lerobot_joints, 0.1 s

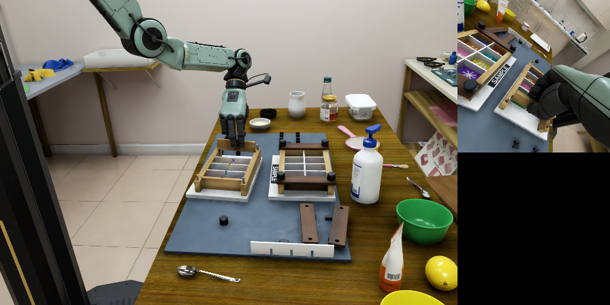R joints -28 26 49 -24 -107 142, 515 118 94, -1 -5 -100, -42 -91 5, 5, tips 19 44 148, 30 69 150, 9 68 150, -13 51 67. Torso joints 822. Base. Camera 306 -961 577, 14 89 -43, 98 -19 -7
{"j1.pos": -27.8, "j2.pos": 26.2, "j3.pos": 49.2, "j4.pos": -24.4, "j5.pos": -107.2, "j6.pos": 142.2, "grip.pos": 4, "thumb_x.pos": 19.2, "thumb_y.pos": 44.3, "thumb_z.pos": 148.2, "index_x.pos": 30.2, "index_y.pos": 68.8, "index_z.pos": 149.8, "middle_x.pos": 8.6, "middle_y.pos": 68.2, "middle_z.pos": 150.2, "ring_x.pos": -13.3, "ring_y.pos": 51.5, "ring_z.pos": 67.4, "t1.pos": 822.3, "forward.pos": 0.0, "left.pos": 0.0, "turn_left.pos": 0.0}

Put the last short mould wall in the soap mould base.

{"j1.pos": -27.8, "j2.pos": 26.5, "j3.pos": 48.0, "j4.pos": -24.2, "j5.pos": -106.5, "j6.pos": 142.5, "grip.pos": 0, "thumb_x.pos": 18.2, "thumb_y.pos": 55.3, "thumb_z.pos": 145.2, "index_x.pos": 29.4, "index_y.pos": 63.6, "index_z.pos": 148.2, "middle_x.pos": 7.6, "middle_y.pos": 60.2, "middle_z.pos": 146.2, "ring_x.pos": -13.3, "ring_y.pos": 50.7, "ring_z.pos": 67.9, "t1.pos": 822.3, "forward.pos": 0.1, "left.pos": 0.0, "turn_left.pos": 0.0}
